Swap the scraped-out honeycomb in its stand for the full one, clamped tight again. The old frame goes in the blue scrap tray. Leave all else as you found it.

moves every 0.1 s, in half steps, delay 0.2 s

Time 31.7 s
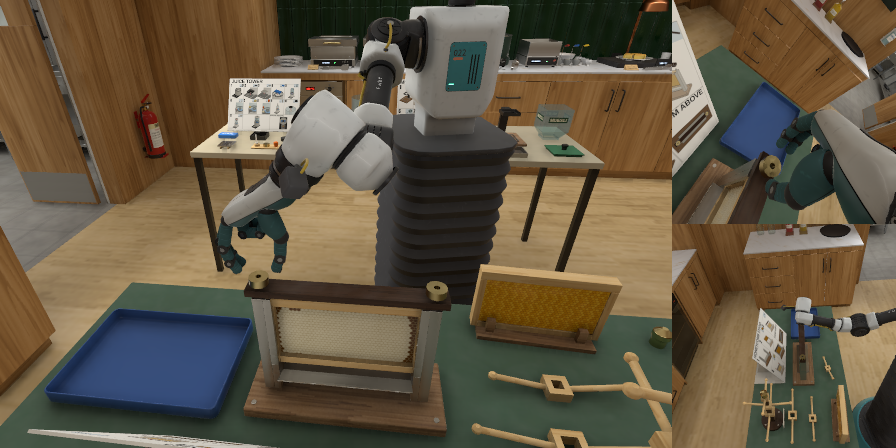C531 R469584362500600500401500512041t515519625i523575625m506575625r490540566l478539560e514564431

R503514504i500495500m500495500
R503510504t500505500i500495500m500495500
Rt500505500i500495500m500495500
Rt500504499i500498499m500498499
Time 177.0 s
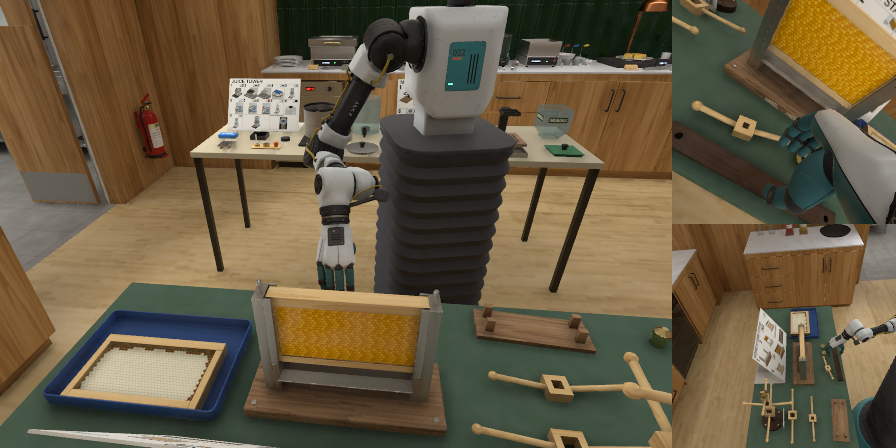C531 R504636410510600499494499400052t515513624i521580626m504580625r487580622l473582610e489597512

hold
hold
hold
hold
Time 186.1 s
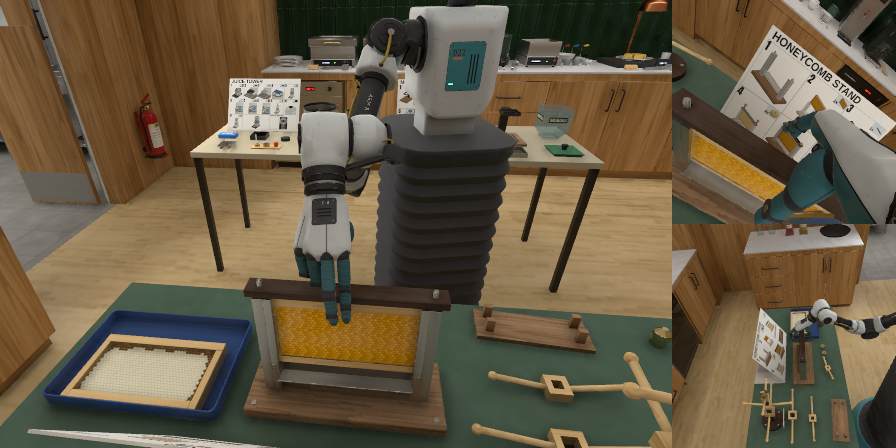C531 R500593358509600497493498400096t515488623i524604625m506606625r490540567l479538562e504585452

R512454538500502504500t500512500i500492499m500488500
R521466572502504505500t500511500i500491499m500488500
R517494593503504506500t500514500i500488500m500488500
R502522594503502506500t500507500i500488500m500488500
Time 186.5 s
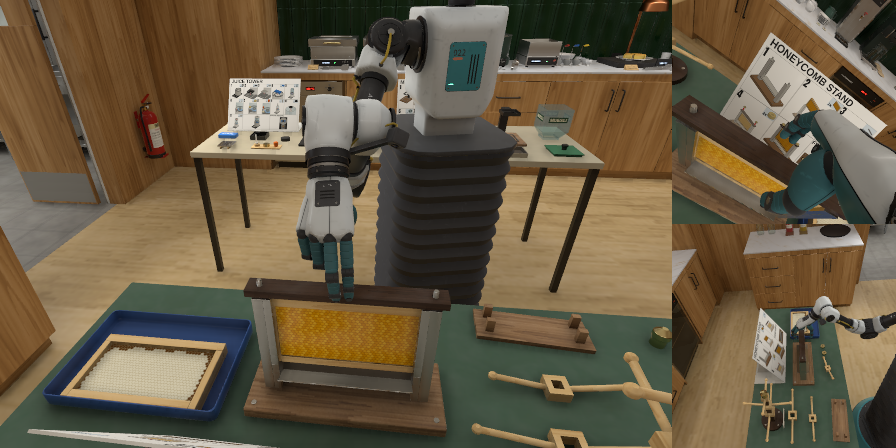C531 R501587362507600497492498400071t515505624i524591625m506592625r490540566l479539559e504585451

R481552576503502506500t500504500i500495500m500490500
R463574553t500502500i500495500m500495500
R453588538m500497500
R450590535502500501500t500499500i500499500
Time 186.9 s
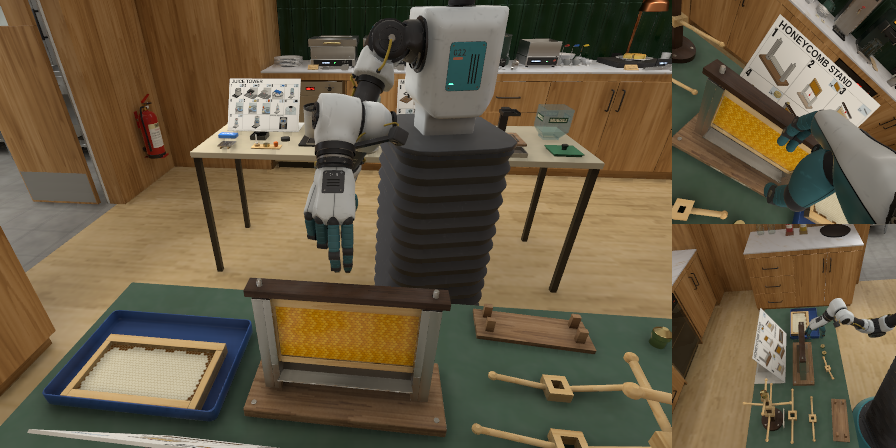C531 R501591378503600498490498401049t515515625i523579625m506579625r490540566l479539559e498592466

R451588533t500506499i500497500m500495499r500500499
R453586534501502503500t500502500i500499500m500499500r500501500
R453588534t500510498i500495499m500496499r500500499l500500499
R451588533t500499500i500501500m500502500r500500501l500500501
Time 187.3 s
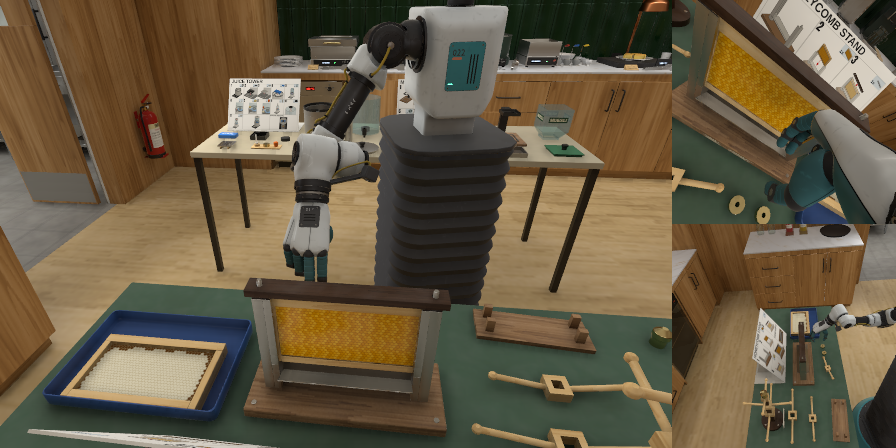C531 R490610385502600499490499401044t515517624i523576625m506575625r490540566l479539559e483592484

R452586531499500502500i500501500
R453584529l500500501
R462570525
R471552521501502503500
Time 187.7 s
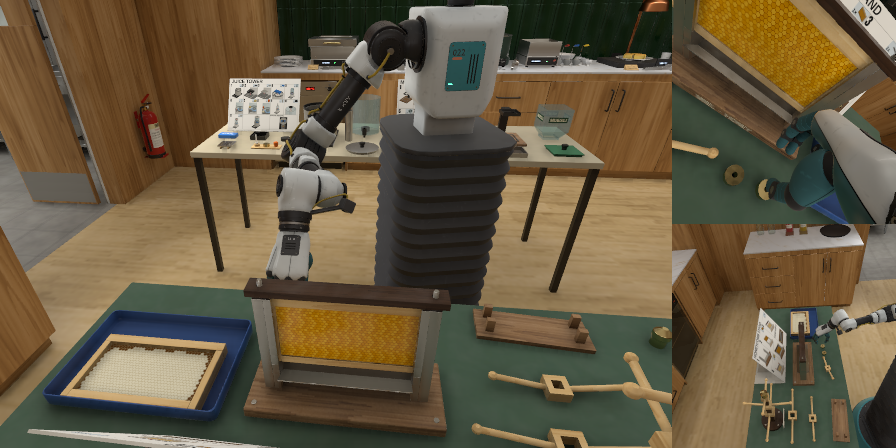C531 R479631393501600499489500401040t515520624i523575625m506575625r490540566l479539560e476589496

R485528512
R495510504
hold
hold
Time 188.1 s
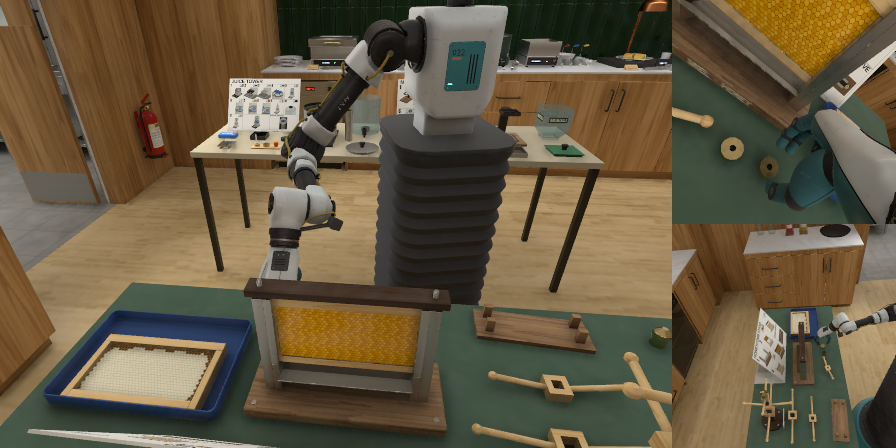C531 R473640396500600500488500401042t515519624i523575625m506575625r490540566l478539560e476588501

R504506500
R508514502t500501500i500501500
R506522501t500505500i500498500m500499500r500500499l501500499
R504524500i500496500m500496500
R502522501t500504500i500490500m500490500
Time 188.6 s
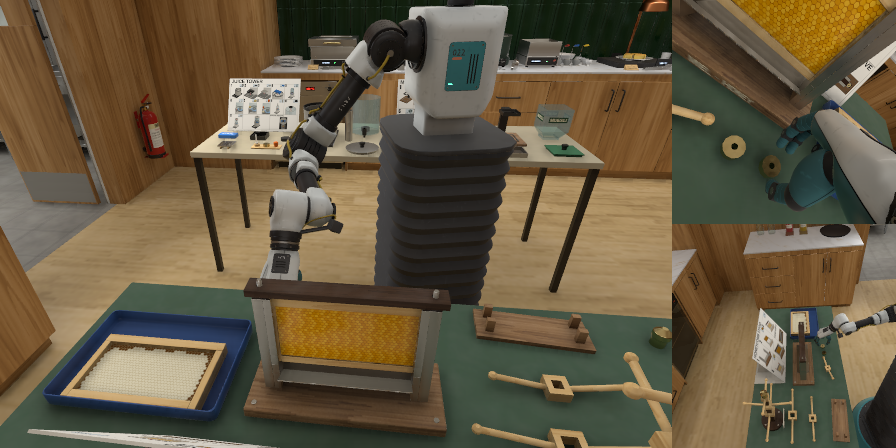C531 R473642397500600500488500401042t515519624i523575625m506575625r490540566l478539560e477590501

R502514501t500503500i500496500m500496500
R501506498t500503500i500496500m500496500
R503500499t500503500i500497500m500497500r500500501
Rt500503500
